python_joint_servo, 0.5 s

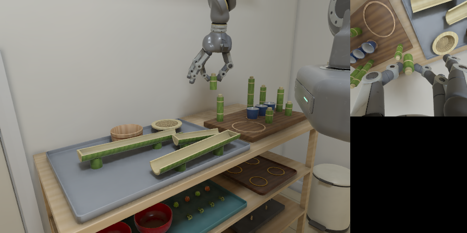R joints 65 27 17 107 -25 41 -76, 419 -455 231, 13 -18 -98, 90 44 4, 24, tips 0 -25 175, 30 95 176, 0 22 177, -30 95 176. Torso joints 844. Base. Camera 240 514 355, 33 -90 -29, -94 -33 -4
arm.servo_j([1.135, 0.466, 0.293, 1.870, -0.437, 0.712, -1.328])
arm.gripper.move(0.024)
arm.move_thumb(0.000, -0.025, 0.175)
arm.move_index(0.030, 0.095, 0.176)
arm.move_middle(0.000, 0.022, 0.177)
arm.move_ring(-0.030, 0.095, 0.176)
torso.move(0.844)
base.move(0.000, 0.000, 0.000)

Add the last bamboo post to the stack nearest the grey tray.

arm.servo_j([1.201, 0.535, 0.280, 1.820, -0.428, 0.686, -1.404])
arm.gripper.move(0.010)
arm.move_thumb(0.000, -0.016, 0.172)
arm.move_index(0.030, 0.094, 0.176)
arm.move_middle(0.000, 0.007, 0.172)
arm.move_ring(-0.030, 0.094, 0.176)
